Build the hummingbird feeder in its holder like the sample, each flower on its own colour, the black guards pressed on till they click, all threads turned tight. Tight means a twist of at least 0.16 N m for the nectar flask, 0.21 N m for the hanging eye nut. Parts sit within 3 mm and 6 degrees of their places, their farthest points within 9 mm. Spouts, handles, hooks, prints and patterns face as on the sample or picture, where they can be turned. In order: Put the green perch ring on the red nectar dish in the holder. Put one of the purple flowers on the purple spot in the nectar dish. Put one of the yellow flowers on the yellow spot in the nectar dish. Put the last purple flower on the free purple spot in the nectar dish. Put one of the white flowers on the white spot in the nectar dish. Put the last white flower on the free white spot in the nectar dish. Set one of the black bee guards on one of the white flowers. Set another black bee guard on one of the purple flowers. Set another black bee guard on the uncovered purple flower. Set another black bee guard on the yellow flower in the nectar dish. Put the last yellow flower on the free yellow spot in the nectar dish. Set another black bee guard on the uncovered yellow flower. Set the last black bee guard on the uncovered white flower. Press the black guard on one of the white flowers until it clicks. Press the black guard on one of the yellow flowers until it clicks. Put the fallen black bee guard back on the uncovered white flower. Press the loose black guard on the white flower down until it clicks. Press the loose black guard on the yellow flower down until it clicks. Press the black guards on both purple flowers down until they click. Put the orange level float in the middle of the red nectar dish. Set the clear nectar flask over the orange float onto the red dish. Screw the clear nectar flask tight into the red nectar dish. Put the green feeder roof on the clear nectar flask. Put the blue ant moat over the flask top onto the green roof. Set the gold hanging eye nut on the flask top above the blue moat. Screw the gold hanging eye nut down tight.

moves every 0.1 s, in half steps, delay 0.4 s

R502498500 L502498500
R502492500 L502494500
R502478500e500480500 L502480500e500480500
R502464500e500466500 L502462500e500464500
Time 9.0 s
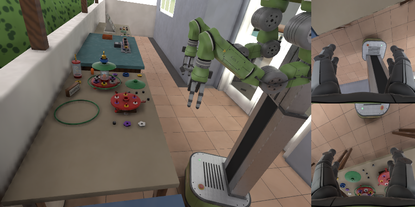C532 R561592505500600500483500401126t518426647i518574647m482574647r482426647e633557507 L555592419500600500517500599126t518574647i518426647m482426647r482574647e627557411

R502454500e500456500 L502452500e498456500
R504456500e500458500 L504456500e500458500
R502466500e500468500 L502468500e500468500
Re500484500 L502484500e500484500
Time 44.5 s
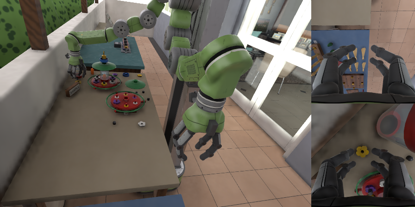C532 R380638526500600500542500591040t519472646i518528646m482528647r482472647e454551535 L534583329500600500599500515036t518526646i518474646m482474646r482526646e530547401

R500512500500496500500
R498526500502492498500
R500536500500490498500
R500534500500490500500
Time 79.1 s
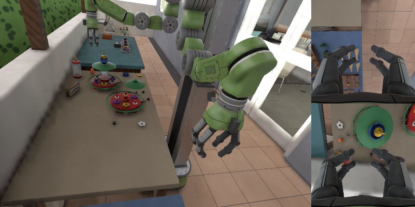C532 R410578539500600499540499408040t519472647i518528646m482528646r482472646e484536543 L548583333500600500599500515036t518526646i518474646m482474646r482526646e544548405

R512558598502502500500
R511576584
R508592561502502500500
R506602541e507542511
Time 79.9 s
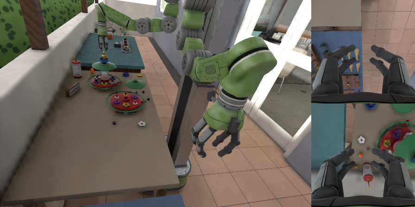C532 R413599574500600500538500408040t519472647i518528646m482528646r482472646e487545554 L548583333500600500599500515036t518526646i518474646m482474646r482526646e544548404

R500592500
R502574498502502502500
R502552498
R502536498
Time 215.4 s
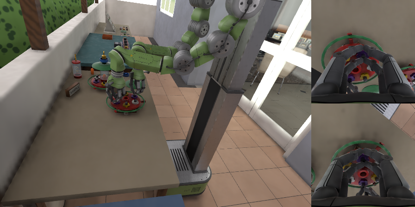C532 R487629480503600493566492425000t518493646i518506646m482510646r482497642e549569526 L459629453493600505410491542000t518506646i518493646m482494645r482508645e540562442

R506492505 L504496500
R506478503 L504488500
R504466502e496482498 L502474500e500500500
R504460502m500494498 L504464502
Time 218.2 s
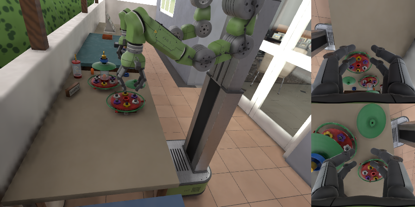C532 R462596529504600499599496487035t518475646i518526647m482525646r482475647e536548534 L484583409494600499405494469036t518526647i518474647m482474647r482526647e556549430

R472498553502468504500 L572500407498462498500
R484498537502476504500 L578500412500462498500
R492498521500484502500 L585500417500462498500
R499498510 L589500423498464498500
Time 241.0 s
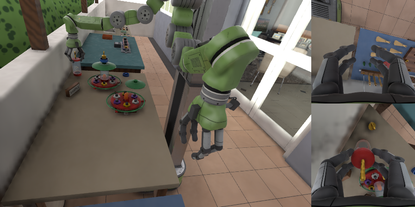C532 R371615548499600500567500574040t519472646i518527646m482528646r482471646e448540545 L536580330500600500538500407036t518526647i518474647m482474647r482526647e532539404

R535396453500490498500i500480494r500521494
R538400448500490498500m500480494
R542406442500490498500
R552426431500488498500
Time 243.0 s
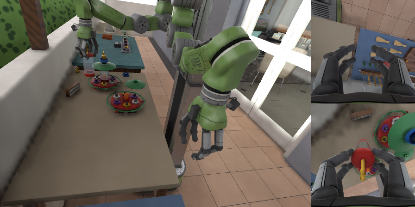C532 R419582478500600501536499593040t518472646i518528646m482528646r482471646e481540520 L536580330500600500538500407036t518526647i518474647m482474647r482526647e532539404

hold
R502500502i501480494m501480494r501520494
B493502500
R502498502 B481506500
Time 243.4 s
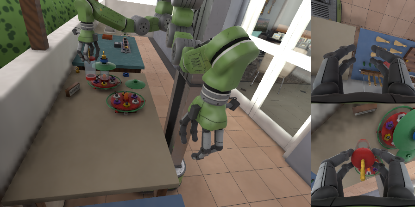C532 R421583475500600500534500594040t518472646i518528646m482528646r482471646e481540520 L536580330500600500538500407036t518526647i518474647m482474647r482526647e532539404

B466512500
B454516500
B445519500
B440520500
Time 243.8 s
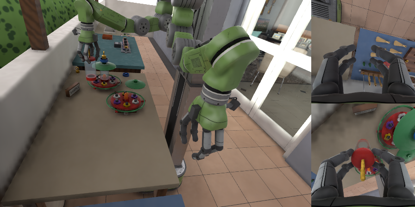C532 R421584475500600500534500594040t518472646i518528646m482528646r482471646e482540520 L537580330500600500538500407036t518526647i518474647m482474647r482526647e533539404

B439521500
B442520500
B449518500
B458514500
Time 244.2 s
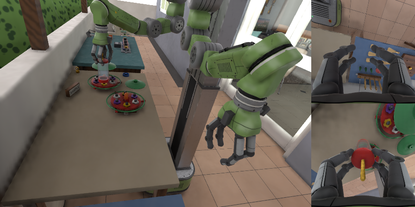C532 R443583472500600500534500594040t518472646i518528646m482528646r482471646e500540517 L558580327500600500538500407036t518526647i518474647m482474647r482526647e551539401

B470510501
B484505501
hold
hold
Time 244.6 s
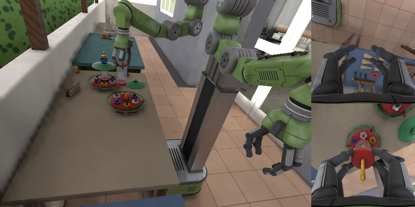C532 R467583468499600500534500594040t518472646i518528646m482528646r482471646e525540513 L583580323499600500538500407036t518526647i518474647m482474647r482526647e576539398

hold
hold
hold
hold
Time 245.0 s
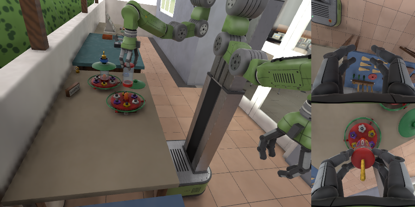C532 R474583467499600500534500594040t518472646i518528646m482528646r482471646e533540512 L590580322499600500538500407036t518526647i518474647m482474647r482526647e585539397

hold
hold
hold
hold
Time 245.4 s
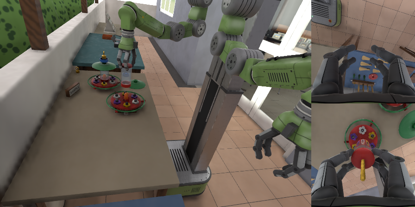C532 R472584467500600500534500594040t518472646i518528646m482528646r482471646e533540512 L588580322500600500538500407036t518526647i518474647m482474647r482526647e584539396

R496508502500490500500
R496516500500480500500
R498524500500474500500
R500528502500470500500
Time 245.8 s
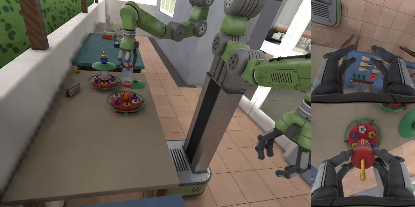C532 R473583467500600500534500594040t518472646i518528646m482528646r482471646e533540512 L589580322500600500538500407036t518526647i518474647m482474647r482526647e584539396

R502526502500474500500
R502516504498480500500
R502508504
hold
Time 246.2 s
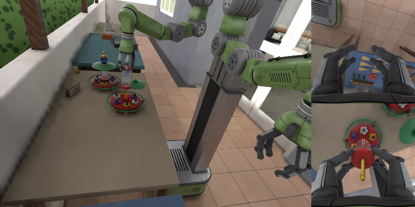C532 R472588467500600500520500598040t518472646i518528646m482528646r482471646e532541512 L588580322500600500538500407036t518526647i518474647m482474647r482526647e584539396

hold
hold
hold
hold
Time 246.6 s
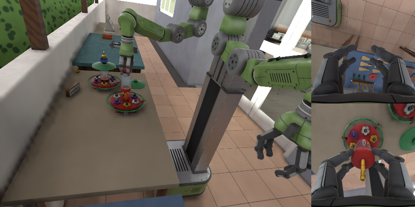C532 R471591467501600500508500600040t518472646i518528646m482528646r482471646e533543512 L588580322500600500538500407036t518526647i518474647m482474647r482526647e584539396

R502500502
hold
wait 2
R506504503502500502500
R508510501
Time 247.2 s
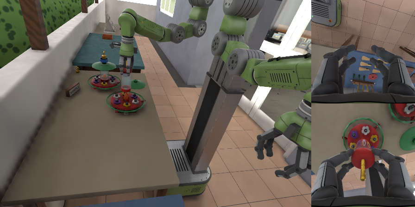C532 R472591467501600500508500600040t518472646i518528646m482528646r482471646e533543512 L588580322500600500538500407036t518526647i518474647m482474647r482526647e584539396

R508514501
R506514503
R504518504
R502520504
R500524502
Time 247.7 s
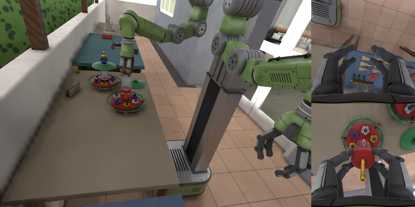C532 R472593467500600501508500600040t518472646i518528646m482528646r482471646e534544512 L588580322500600500538500407036t518526647i518474647m482474647r482526647e584539396

R502528502
R502534502
R504536502
R502530502
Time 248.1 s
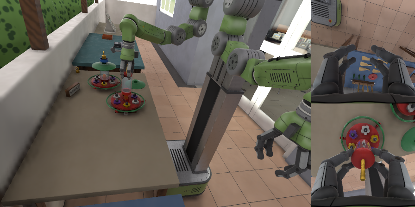C532 R473597467500600501508499600040t518472646i518528646m482528646r482471646e534546512 L588580322500600500538500407036t518526647i518474647m482474647r482526647e584539396

R502522502
R502512502
hold
hold
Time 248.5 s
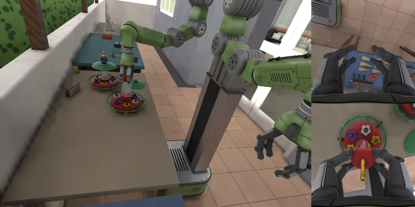C532 R473604467500600501508499600040t518472646i518528646m482528646r482471646e534549513 L588580322500600500538500407036t518526647i518474647m482474647r482526647e584539396

hold
R502500502500542500500
R502500502500584500500
R502502502500606500500
R502502502500606500500
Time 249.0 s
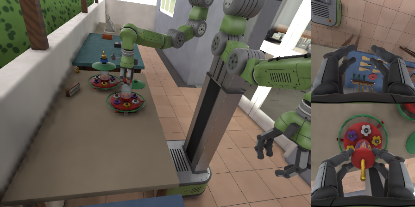C532 R473606467499600500508500600040t518472646i518528646m482528646r482471646e535550513 L589580322500600500538500407036t518526647i518474647m482474647r482526647e584539396

R504500502500606500500
R504500502500606500500
R504500502500608500500
R502500502500608500500
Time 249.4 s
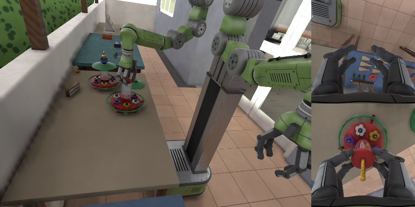C532 R473606467500600500552500585040t518472646i518528646m482528646r482471646e535552513 L588580322500600500538500407036t518526647i518474647m482474647r482526647e584539396

R502500502500608500500
R502500500500608500500i501479493m501479494r501520494
R502500500500608500500
R502500500500606500500
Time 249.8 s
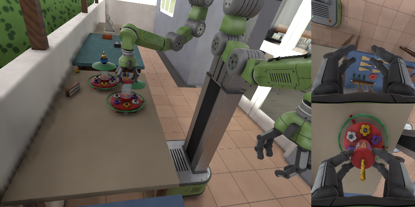C532 R473606467500600501597500526040t518472646i518528646m482528646r482471646e534555512 L588580322500600500538500407036t518526647i518474647m482474647r482526647e584539396

R502500502498606500500
R502500502498606500500
R502500502500608500500
R502500500500608500500
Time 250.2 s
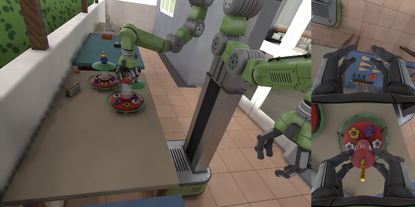C532 R473606467500600501588500452040t518472646i518528646m482528646r482471646e534557512 L589580322500600500538500407036t518526647i518474647m482474647r482526647e584539396

R502500500500608500500
R502500502500606500500
R502500502498606500500
R500500502498608500500
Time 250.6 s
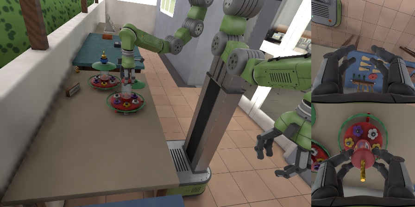C532 R473607467500600500531500405040t518472646i518528646m482528646r482471646e533560512 L588580322500600500538500407036t518526647i518474647m482474647r482526647e584539396

R500500502500608500500
R502500500500608500500
R502500502500606500500
R502500502500600500500
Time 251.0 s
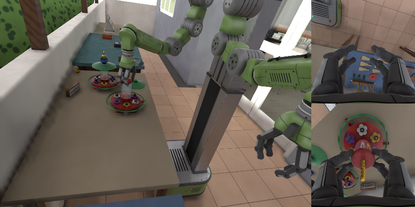C532 R473607467500600500457500410040t518472646i518528646m482528646r482471646e533562512 L588580322500600500538500407036t518526647i518474647m482474647r482526647e584539396

R502500502500564500500
R502500502500526502500
hold
hold
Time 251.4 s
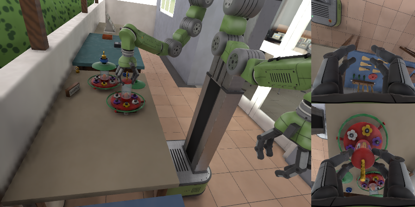C532 R473607467500600500406500465040t518472646i518528646m482528646r482471646e533564511 L588580322500600500538500407036t518526647i518474647m482474647r482526647e584539396

Rt500511497i501484496m501484496r501516496
R502502502t500504499i500494499m500494499r500505499
Rt500499500i500501500m500501500r500499500
R502502502500492500500t500499500i500501500m500501500r500499500
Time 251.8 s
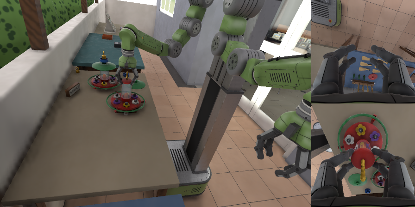C532 R473607467500600500400500493040t518472646i518528646m482528646r482471646e533564511 L588580322500600500538500407036t518526647i518474647m482474647r482526647e584539396

R502502502500456500500t500498500i500502500m500502500r500499500
R502502502500416500500t500498500i500502500m500502500r500498500
R502500502500392500500t500495500i500505500m500505500r500495500
R502498502500386500500t500494500i500505500m500506500r500495500
R502496502500388500500t500496500m500504500
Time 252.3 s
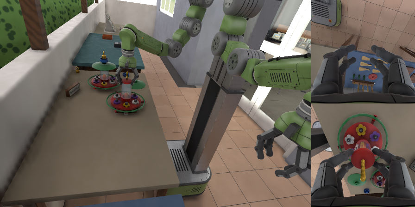C532 R473607467500600500401500488044t519470646i518530646m482530646r482469646e533564511 L589580322500600500538500407036t518526647i518474647m482474647r482526647e584539396

R502498502500388500500t500499501e500482500
R502498502500388500500
R504498502500388500500
R502498502500388500500
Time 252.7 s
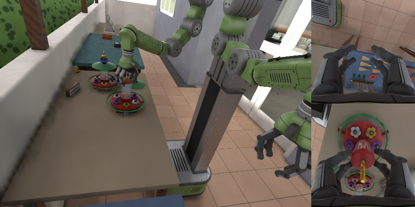C532 R473607467500600500435500424054t519464646i518534646m482535646r482465646e533563512 L588580322500600500538500407036t518526647i518474647m482474647r482526647e584539396

R502498502500388500500i500501501
R502498504500388500500
R502498504500388500500
R502498504500388500500
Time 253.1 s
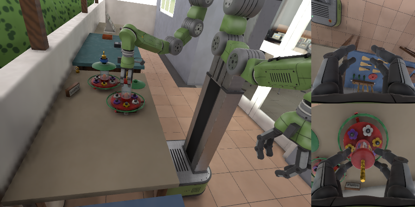C532 R473607467500600500509500400055t519464647i518535646m482536646r482464646e533560512 L589580322500600500538500407036t518526647i518474647m482474647r482526647e584539396

R502498502500388500500
R502496502500388500500
R502498502500388500500
R500498502500388500500
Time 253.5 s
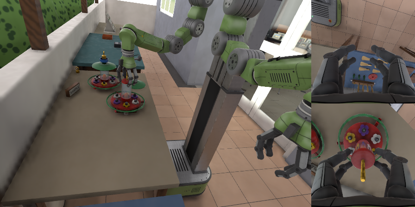C532 R473607467501600500577500436056t519464647i518536647m482536646r482464646e534558512 L588580322500600500538500407036t518526647i518474647m482474647r482526647e584539396

R502498502500388500500
R502498502500388500500
R502498502500388500500
R502498502498388500500
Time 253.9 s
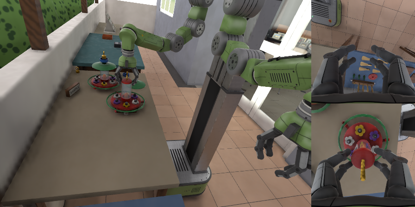C532 R473607467500600501599500511056t519464647i518536647m482536646r482464646e534556512 L588580322500600500538500407036t518526647i518474647m482474647r482526647e584539396

R502498502498388500500
R502498502500388500500
R502498502500394500500
R502498502500432500500
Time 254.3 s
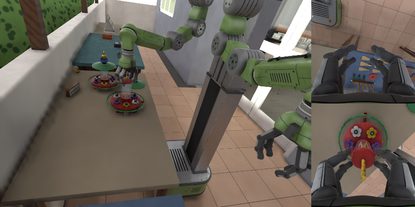C532 R473606467500600501562499579056t519464647i518536647m482536646r482464646e534553512 L588580322500600500538500407036t518526647i518474647m482474647r482526647e584539396

hold
R502498502500496502500
hold
hold
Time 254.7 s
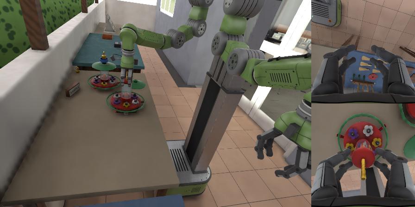C532 R473606467500600501491499600056t519464647i518536647m482536646r482464646e535550513 L588580322500600500538500407036t518526647i518474647m482474647r482526647e584539396

R502500502t500503500i500497500m500498501r500502501
Rt500505500i500495500m500495501r500505501
Rt500505500i500495500
R502500502t500505500i500494500m500495500r500505500
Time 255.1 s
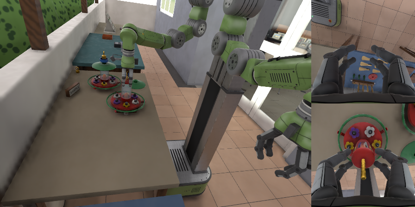C532 R473606467499600501486499599056t519464647i518536647m482536646r482464646e535550513 L588580322500600500538500407036t518526647i518474647m482474647r482526647e584539396

Ri500496499m500496499r500504499
R502500502498506500500t500508498i500488497m500488497r500512497
R502500502498544500500t500513496i500480494m500480494r500519494
R502498502500586500500t500516495i500478493m500478493r500521493
R502498502500608500500t500515496i500479494m500479494r500520494
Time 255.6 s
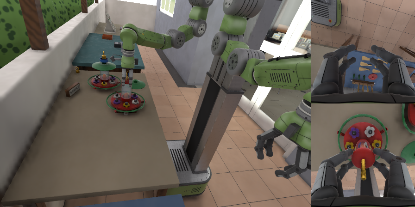C532 R473606467499600501486499599046t519469647i518532647m482531647r482468647e535550513 L588580322500600500538500407036t518526647i518474647m482474647r482526647e584539396

R502498502500612500500
R502496502500612500500
R502496502500612500500t499513496i500480495m500481495r500518495
R502498502500612500500i500481495m500482495
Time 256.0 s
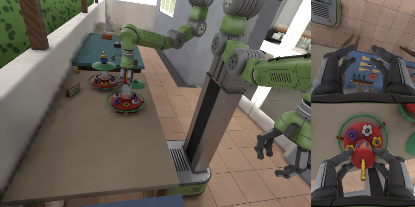C532 R473607467499600500516500599041t519472646i518529646m482529646r482472646e535552513 L588580322500600500538500407036t518526647i518474647m482474647r482526647e584539396

R502498502500612500500t499512496i500482495r500517495
R502496502500612500500t500512497r500517496
R502496502500614500500
R502498502500612500500t500514496i500480494m500480494r500519495
